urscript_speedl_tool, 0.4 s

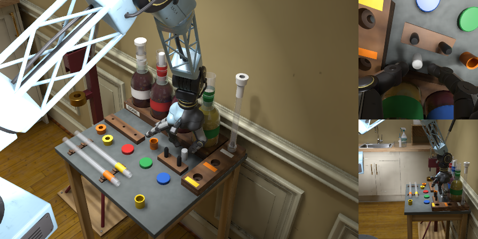R 31 868 926, -3 100 3, -88 -3 48, 34, tips 0 -30 176, 30 125 157, 0 27 178, -30 123 159. Camera 935, 1 63 77, 100 -1 0

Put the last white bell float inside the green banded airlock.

speedl(in_tool([-0.001, 0.001, 0.036, 0.00, 0.00, 0.01]), a=5)
rq_move(198)
set_thumb([0.000, 0.000, 0.000])
set_index([0.000, 0.000, 0.000])
set_middle([0.000, 0.000, 0.000])
set_ring([0.000, 0.000, 0.000])
